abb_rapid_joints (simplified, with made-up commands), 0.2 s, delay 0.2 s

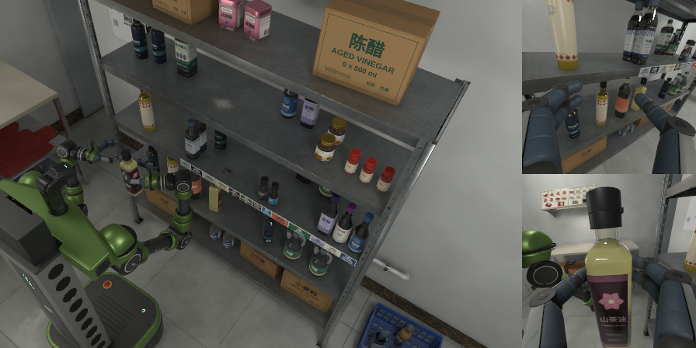R joints 2 46 129 132 -93 86, 373 -9 1119, -1 100 0, 100 1 0, 51, tips 0 -33 144, 12 35 146, -12 35 146. L joints 35 24 137 105 -99 75, 507 233 976, 84 -53 -9, -54 -84 0, 73, tips 0 45 146, 12 -45 147, -12 -45 147. Torso joints 272. Base. Camera -388 -1023 2442, 60 31 -74, 53 -84 8
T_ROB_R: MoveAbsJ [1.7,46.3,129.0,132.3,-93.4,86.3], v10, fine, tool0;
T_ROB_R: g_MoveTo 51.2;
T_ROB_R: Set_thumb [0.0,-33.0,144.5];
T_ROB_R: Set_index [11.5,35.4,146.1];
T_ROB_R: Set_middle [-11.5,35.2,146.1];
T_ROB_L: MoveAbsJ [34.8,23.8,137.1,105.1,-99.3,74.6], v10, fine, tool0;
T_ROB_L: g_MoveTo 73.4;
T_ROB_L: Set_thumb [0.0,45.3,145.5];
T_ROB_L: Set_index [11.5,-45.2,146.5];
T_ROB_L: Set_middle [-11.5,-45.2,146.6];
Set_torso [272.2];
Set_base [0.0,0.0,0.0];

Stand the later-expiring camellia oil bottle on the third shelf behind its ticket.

T_ROB_R: MoveAbsJ [4.3,46.3,129.5,131.9,-93.0,86.8], v60, fine, tool0;
T_ROB_R: g_MoveTo 36.4;
T_ROB_R: Set_thumb [0.0,4.7,128.6];
T_ROB_R: Set_index [11.5,1.5,136.0];
T_ROB_R: Set_middle [-11.5,0.8,135.6];
T_ROB_L: MoveAbsJ [34.8,23.7,137.2,105.1,-99.3,74.5], v10, fine, tool0;
T_ROB_L: Set_thumb [0.0,44.7,145.1];
T_ROB_L: Set_index [11.5,-44.8,146.5];
T_ROB_L: Set_middle [-11.5,-44.8,146.6];
Set_base [0.0,-0.1,0.0];
